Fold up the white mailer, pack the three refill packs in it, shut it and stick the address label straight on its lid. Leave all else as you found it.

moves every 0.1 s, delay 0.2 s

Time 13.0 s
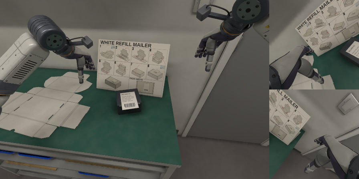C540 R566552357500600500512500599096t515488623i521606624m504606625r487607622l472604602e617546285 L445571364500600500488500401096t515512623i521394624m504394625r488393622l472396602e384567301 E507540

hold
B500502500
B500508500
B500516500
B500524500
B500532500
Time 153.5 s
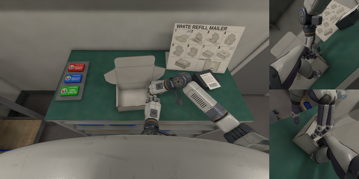C560 R528663337498596527400500491005t515536623i521556624m504556624r487557621l472556609e600617264 L525653312501584554478552418055t515490624i521422625m504416625r487416622l472414609e447632223 E500560

R499500500t500496500i500505500m499504500r500505500l500504500 L462473502485501498500i501473503e482501502
R499499500t500488500i500513500m500513500r500509500l499516500 L451476504483501497500i501472502e469503516
R499498501i499513501m500514501r500510500l500515500 L448481506483499497500i500483500e458503533
R499491500499500500500i500509501m501510501r500510501 L449487509483495498500i500492499e458501542
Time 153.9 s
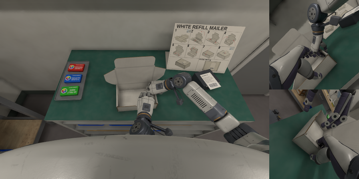C560 R528663337498596527400500491016t515531624i522562624m503561624r487562621l472561609e600617264 L511643312503593537478536410076t515501625i521413626m504405625r487405622l472404607e440632224 E500560

R500481498497500500500t500497501l501505500 L449493512484492499500e470499534
R502468497495501500500i500501500 L449499515485489500500e483499520
R504459496492503500500 L450503516486487501500e491499513
R508460496490506501500 L449504516488487502500
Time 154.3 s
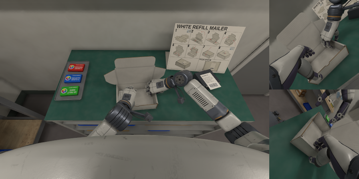C560 R529656336498597523400500491034t515522624i521571625m504571625r487572622l473573609e602615265 L490640315503599516487516402082t515502624i521405625m504405625r487404622l472404606e428632236 E500560

R512470498489510502500 L447504513490488502500
R516480501488513502500 L445504508493491501500
R519486502488516503500 L443503504496493501500
R519489502488517503500 L444504503499495501500
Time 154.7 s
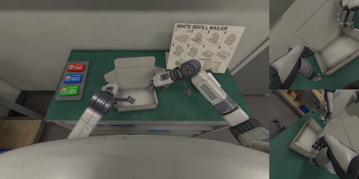C560 R533643335498600509400497504034t515523625i521571625m504571625r487572622l473574609e605611268 L469641320501600501503501400082t515502624i521405625m504405625r487404622l472404606e421631238 E500560

R519490502488517503500 L444505505
R520490503489517503500 L444506510500498500500e461482488
R520491503489517503500 L444508515
R520491503489517503500 L446509519
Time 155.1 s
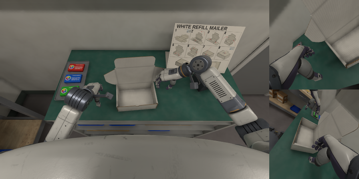C560 R540639335494600495403496526034t515523625i521571625m504571625r487572622l473574609e607610267 L448643322500600500507500400082t515502624i521405625m504405625r487404622l472404606e410627234 E500560

R520491504489517503500 L447510521
R519492505489517504500 L447510523
R516493506490516505500 L447510524
R514495509491517507500 L447510524
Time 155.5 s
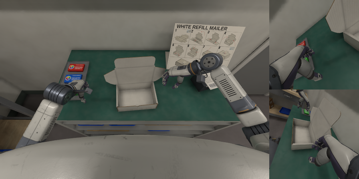C560 R548634336485597481414497551034t515523625i521571625m504571625r487572622l473574609e612607264 L424647331500600500508499400082t515502624i521405625m504405625r487404622l472404606e394619232 E500560

R511497511493517508500 L447510524
R509499513494517509500 L447510523
R506500514496517510500 L447510524
R505501516496517510500 L460508518
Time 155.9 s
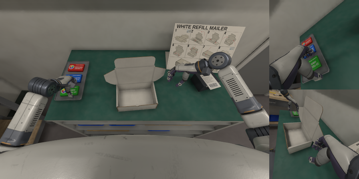C560 R553633339472593476427496568034t515523625i521571625m504571625r487572622l473574609e612607262 L405651339500600499508499400082t515502624i521405625m504405625r487404622l472404606e388614235 E500560

R505502517496517510500 L480504509
R505502517497517511500
R505502516497518511500
R505502516497518511500
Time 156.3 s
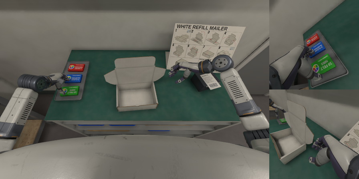C560 R554633347451585480449490586034t515523625i521571625m504571625r487572622l473574609e610611259 L392653345500600500508500400082t515502624i521405625m504405625r487404622l472404606e384611239 E500560

R504502517497518510500
R503503516496517511500
R504502516496517511500
R503502512497513508500
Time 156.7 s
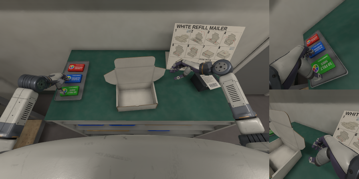C560 R555633353437577490471489595034t515523625i521571625m504571625r487572622l473574609e607613257 L392653345500600500508500400082t515502624i521405625m504405625r487404622l472404606e384611239 E500560

R502501506499507504500
hold
hold
hold
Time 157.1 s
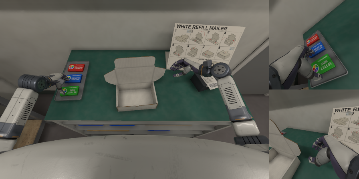C560 R556633358429570497486490599034t515523625i521571625m504571625r487572622l473574609e604616255 L392653345500600500508500400082t515502624i521405625m504405625r487404622l472404606e384611239 E500560

hold
hold
L500500499
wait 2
L500502500
L500512500
L501524499
